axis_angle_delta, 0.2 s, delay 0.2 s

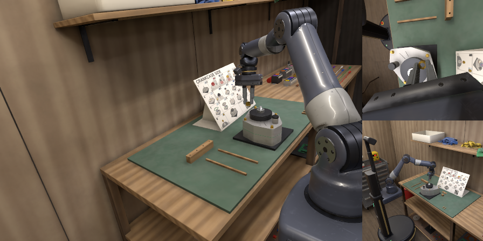R 481 -305 194, -10 23 -97, 98 20 -5, 18. Base. Camera 0 621 581, 65 -65 -40, -74 -66 -13

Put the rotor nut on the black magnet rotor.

position: -4.1 -3.9 0.1; rotation: 0.27 -0.09 0.96 17.2; gripper: 1.0
base: 0.0 0.0 0.0
